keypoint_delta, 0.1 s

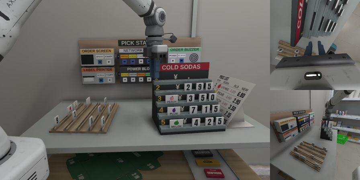R 79 122 743, 1 100 0, 46 0 -89, 19. Camera 337, 0 24 97, 100 1 0

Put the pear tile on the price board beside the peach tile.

R447514511496500496504500501
